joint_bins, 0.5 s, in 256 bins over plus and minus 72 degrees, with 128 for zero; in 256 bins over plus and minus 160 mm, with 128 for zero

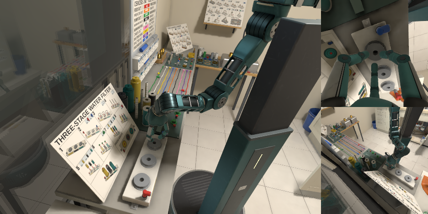R joints -103 24 82 -41 -104 -99, 51 434 79, 0 0 -100, -98 -19 0, 31, tips 0 -24 153, 20 12 153, -21 12 153. Torso joints 780. Base. Camera -564 664 697, 77 -30 -56, -31 -95 9

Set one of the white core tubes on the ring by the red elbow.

128 128 129 128 127 127 52 128 128 128 128 128 128 128 128 128 131 128 128 128
